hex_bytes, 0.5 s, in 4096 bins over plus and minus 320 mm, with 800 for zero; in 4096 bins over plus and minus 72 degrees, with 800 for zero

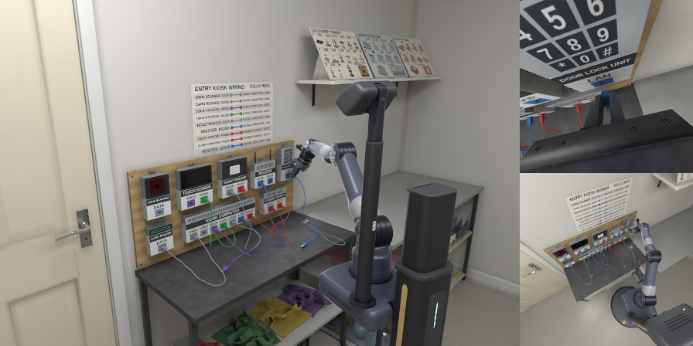R 178 562 1973, -41 81 43, 72 0 69, 14. Base. Camera 820, 0 27 96, 100 0 0

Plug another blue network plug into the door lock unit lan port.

83C7FF82E800800800FFF800800800
